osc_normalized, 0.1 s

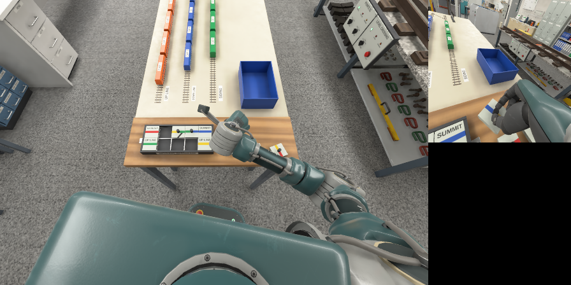R 450 18 93, 25 25 -94, 82 -56 7, 3, tips 15 34 124, 16 59 125, 7 44 71, -10 40 64, -22 39 58. Base. Head 11 66. Camera 111 9 676, 40 8 -91, 19 -98 0

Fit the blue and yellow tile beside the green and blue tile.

[-0.053, 0.090, 0.007, -0.001, -0.001, 0.218, 1.00, 0.000, 0.000, 0.000, 0.000, 0.000, 0.000, 0.000, 0.000, 0.000, 0.000, 0.000, 0.000, 0.000, 0.000, 0.000, 0.000, 0.000, 0.000, 0.000, 0.000]
